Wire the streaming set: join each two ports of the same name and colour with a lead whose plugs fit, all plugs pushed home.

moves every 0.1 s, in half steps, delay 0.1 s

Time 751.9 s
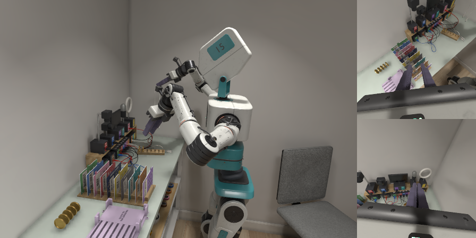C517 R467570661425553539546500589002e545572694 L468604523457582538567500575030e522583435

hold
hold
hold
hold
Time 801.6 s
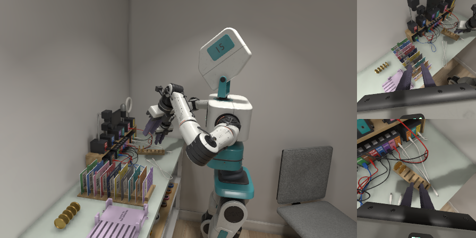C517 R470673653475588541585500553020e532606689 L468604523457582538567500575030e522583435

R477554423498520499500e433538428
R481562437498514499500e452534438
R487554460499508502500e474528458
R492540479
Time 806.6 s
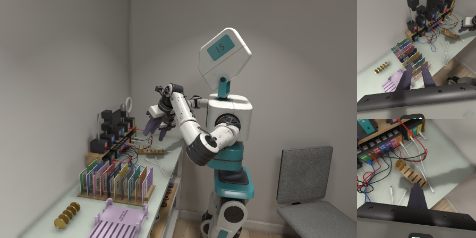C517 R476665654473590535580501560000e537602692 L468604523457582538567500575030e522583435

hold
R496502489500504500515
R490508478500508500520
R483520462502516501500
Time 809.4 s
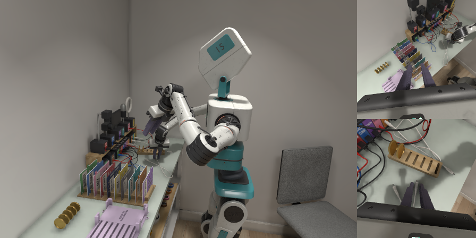C517 R470693641486589544595500531020e520620673 L468604523457582538567500575030e522583435

R500506500
R500510500
R500500500
hold
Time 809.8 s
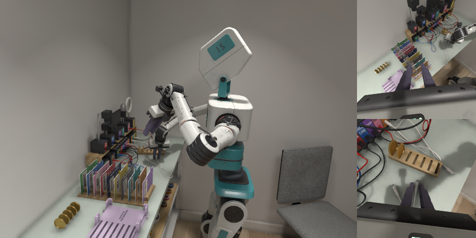C517 R470693641486589544595500531020e520620673 L468604523457582538567500575030e522583435

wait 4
R500500500500500500480
hold
hold
hold
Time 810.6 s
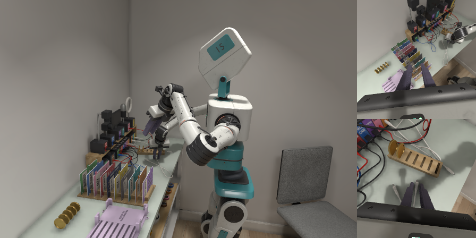C517 R470693641486589544595500531020e520620673 L468604523457582538567500575030e522583435

hold
hold
hold
R500492500
R500482500
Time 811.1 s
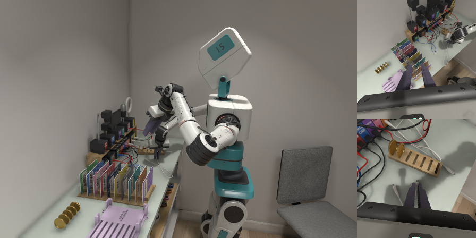C517 R470693641486589544595500531009e520620673 L468604523457582538567500575030e522583435

R502458505500498500500
R503434508500496500500
R508418517498490499500
R514412528498484499500e523450543
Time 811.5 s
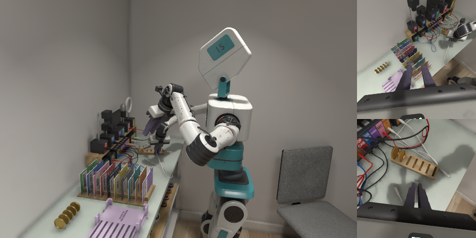C517 R471682642484589543594500533009e522614677 L468604523457582538567500575030e522583435

R519416541498480499500
R524422551499478497500
R528432562499476497500
R531440570499476497500
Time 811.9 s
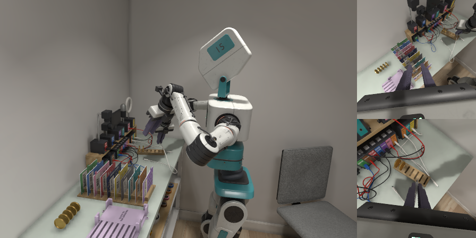C517 R475664652478590539587501548009e534603690 L468604523457582538567500575030e522583435

R532452577499476497500
R534466582499476497500
R535478587500476500500
R533490590500478500500
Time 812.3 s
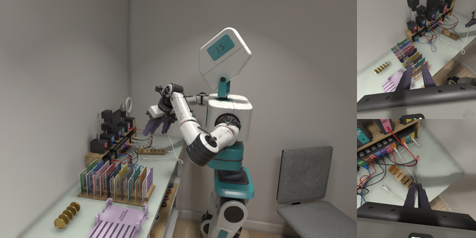C517 R481655667473590534578500562009e552597698 L468604523457582538567500575030e522583435

R530500593500478500500
R523508595500476500500
R507516595502476501500
R494524591502476501500
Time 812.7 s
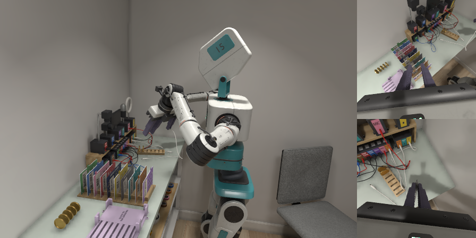C517 R488654687467590528566501575009e577589701 L468604523457582538567500575030e522583435

R469528578502476501500
R446532564503474503500
R425534544503474503500
R412534528503476503500
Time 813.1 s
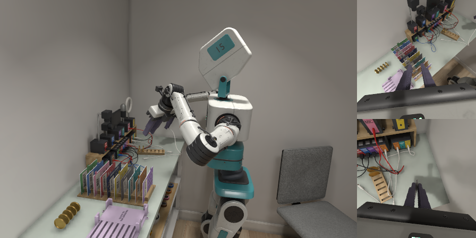C517 R480661706461589521549500587009e578589701 L468604523457582538567500575030e522583435

R404534511505476504500
R402536499502476505500e421530497
R403540493502476505500e423528491
R404544491502476505500e419530485
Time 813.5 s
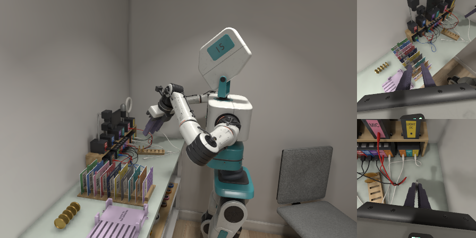C517 R459669709455588515532500595009e561596700 L468604523457582538567500575030e522583435

R410554492502480505500
R414558493502484505500
R416556499501488503500
R419552502
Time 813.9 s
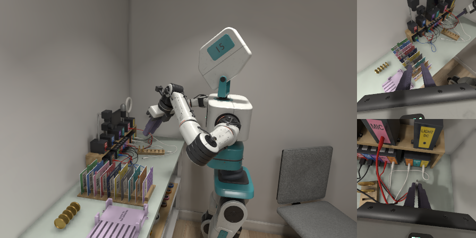C517 R442679708451586509519500598009e548602696 L468604523457582538567500575030e522583435

R436540503
R454524500502500501500
R475510498
hold
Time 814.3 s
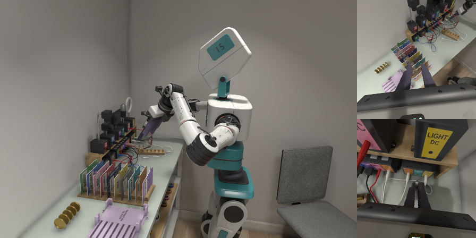C517 R428688710450586508517500599009e532609687 L468604523457582538567500575030e522583435

hold
hold
R493500501499500497500
R486500503498500495500
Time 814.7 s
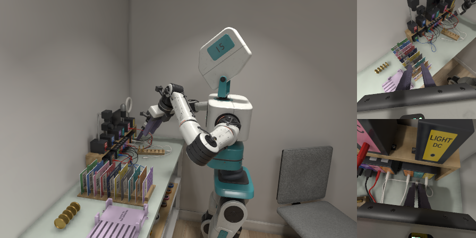C517 R427688710450586509517500599009e531610687 L468604523457582538567500575030e522583435

R481500503
R481500503499500497500
R481500503
R482498501
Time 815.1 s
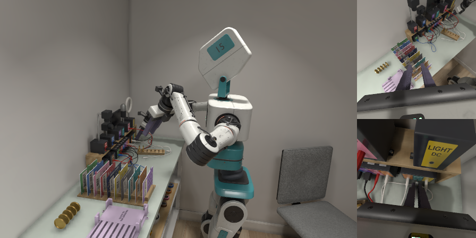C517 R424688710453588507517501599009e525610682 L468604523457582538567500575030e522583435

R478498499502500505500
R474496500501500509500
R468492499500500511500
R461490499502500512500
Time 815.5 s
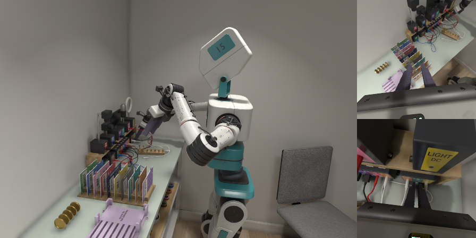C517 R423689711453588507517501599009e521611678 L468604523457582538567500575030e522583435

R461488499503500512500
R464486498
R472490499500498511500
R486494498499498506500
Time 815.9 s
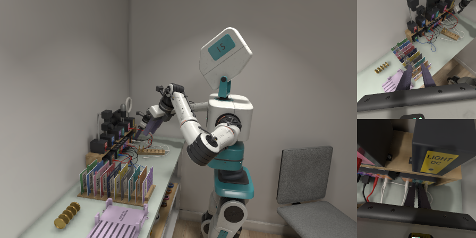C517 R422689711453588508517500599009e519611677 L469604523457582538567500575030e522583435

R496498498501500503500
R503500499503500499500
R504502500501500498500
hold
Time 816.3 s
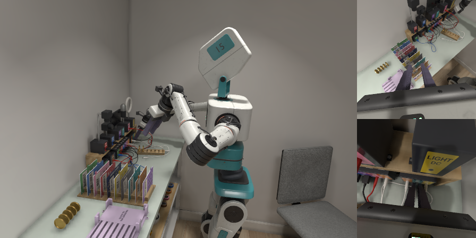C517 R422689711454588508516500599009e520611678 L468604523457582538567500575030e522583435

hold
R501500498500500500510
R500498500500500500507
R501490498
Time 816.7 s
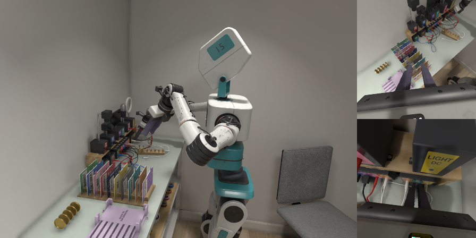C517 R422689711453588508517500599009e521611678 L468604523457582538567500575030e522583435

R510478498
R525460498500498500500e546472546
R540452498
R560450497499494502500
